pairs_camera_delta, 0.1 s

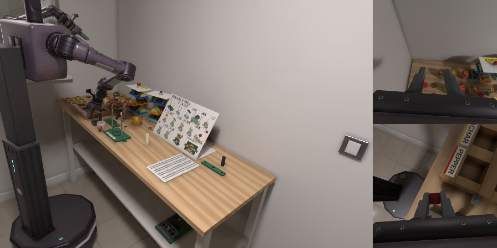R -679 -68 1627, -57 68 46, 28 -36 89, 20. L -785 -674 1817, 52 41 75, 66 36 -66, 37. Base. Camera 721, 10 -91 -40

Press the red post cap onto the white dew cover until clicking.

R: position x=+6 y=-44 z=-19 rotation rx=-0.3 ry=+2.3 rz=+1.0 grip=-20 | L: position x=+0 y=+0 z=+0 | base forward=+0 left=+0 turn_left=+0.0
